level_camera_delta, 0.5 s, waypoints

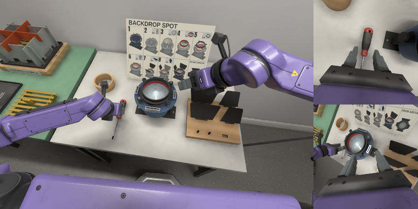R 109 378 308, -40 81 43, 88 20 44, 56. L -182 587 322, 6 91 42, 99 0 -13, 46. Base. Head 4 59. Camera 1415, 0 86 52, 100 0 0

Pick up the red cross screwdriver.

R521482443515432527500 L500500500 B500500500
